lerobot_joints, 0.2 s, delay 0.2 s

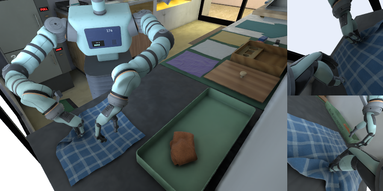R joints 71 49 -41 83 103 -76 -1, 633 -137 795, 1 1 -100, 49 87 1, 0, tips 12 34 106, 17 42 105, 3 42 106. L joints 105 31 -78 55 110 -56 -2, 709 -18 856, 15 6 -99, -51 86 -3, 35, tips 13 -15 104, 18 -62 105, 3 -63 105. Torso joints 126. Base. Camera 1064 33 1310, -75 15 -65, 21 98 -1
{"right_j1.pos": 70.7, "right_j2.pos": 48.9, "right_j3.pos": -41.5, "right_j4.pos": 83.0, "right_j5.pos": 103.3, "right_j6.pos": -76.2, "right_j7.pos": -1.3, "right_grip.pos": 0, "right_thumb_x.pos": 11.9, "right_thumb_y.pos": 34.0, "right_thumb_z.pos": 105.9, "right_index_x.pos": 17.3, "right_index_y.pos": 42.2, "right_index_z.pos": 105.4, "right_middle_x.pos": 3.2, "right_middle_y.pos": 41.9, "right_middle_z.pos": 106.4, "left_j1.pos": 104.6, "left_j2.pos": 30.6, "left_j3.pos": -77.6, "left_j4.pos": 55.1, "left_j5.pos": 109.7, "left_j6.pos": -55.6, "left_j7.pos": -2.1, "left_grip.pos": 43, "left_thumb_x.pos": 12.8, "left_thumb_y.pos": -15.5, "left_thumb_z.pos": 104.5, "left_index_x.pos": 17.9, "left_index_y.pos": -62.4, "left_index_z.pos": 105.4, "left_middle_x.pos": 3.1, "left_middle_y.pos": -63.1, "left_middle_z.pos": 105.1, "t1.pos": 126.3, "forward.pos": 0.0, "left.pos": 0.0, "turn_left.pos": 0.0}

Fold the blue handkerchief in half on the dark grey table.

{"right_j1.pos": 71.3, "right_j2.pos": 55.7, "right_j3.pos": -41.3, "right_j4.pos": 91.4, "right_j5.pos": 102.1, "right_j6.pos": -78.3, "right_j7.pos": 6.7, "right_grip.pos": 0, "right_thumb_x.pos": 13.5, "right_thumb_y.pos": 49.6, "right_thumb_z.pos": 101.3, "right_index_x.pos": 16.5, "right_index_y.pos": 32.8, "right_index_z.pos": 101.4, "right_middle_x.pos": 3.8, "right_middle_y.pos": 35.8, "right_middle_z.pos": 103.5, "left_j1.pos": 104.6, "left_j2.pos": 30.8, "left_j3.pos": -77.6, "left_j4.pos": 55.3, "left_j5.pos": 109.6, "left_j6.pos": -55.6, "left_j7.pos": -1.9, "left_grip.pos": 43, "left_thumb_x.pos": 12.6, "left_thumb_y.pos": -15.8, "left_thumb_z.pos": 104.4, "left_index_x.pos": 18.0, "left_index_y.pos": -62.2, "left_index_z.pos": 105.4, "left_middle_x.pos": 3.1, "left_middle_y.pos": -62.9, "left_middle_z.pos": 105.0, "t1.pos": 126.3, "forward.pos": -0.1, "left.pos": 0.1, "turn_left.pos": 0.0}
